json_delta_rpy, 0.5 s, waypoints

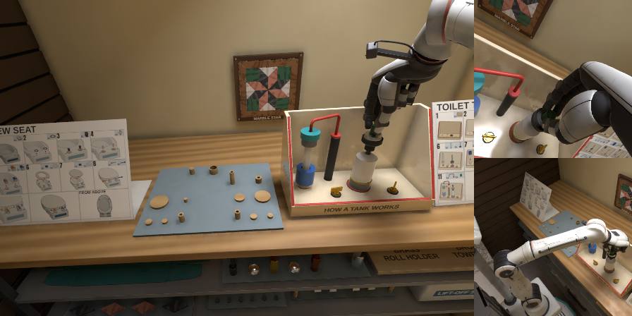R 552 -149 243, 0 1 -100, 98 -21 0, 12, tips 21 51 176, 34 83 178, 9 86 178, -15 61 80, -31 59 72. Base. Camera -14 215 531, 84 1 -54, -2 -100 -5

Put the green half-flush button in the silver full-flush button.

{"arm": {"position": {"x": -0.7, "y": 0.1, "z": -10.2}, "rotation": {"roll": 0.1, "pitch": 0.2, "yaw": -0.5}, "grip": 0.00, "thumb": {"thumb_x": 0.7, "thumb_y": 9.7, "thumb_z": -2.8}, "index": {"index_x": -0.9, "index_y": -4.6, "index_z": -1.2}, "middle": {"middle_x": -0.1, "middle_y": -5.5, "middle_z": -2.0}, "ring": {"ring_x": 0.1, "ring_y": -0.3, "ring_z": 0.1}, "little": {"little_x": 1.0, "little_y": -0.5, "little_z": 0.4}}, "base": {"forward": -0.1, "left": 0.0, "turn_left": 0.0}}
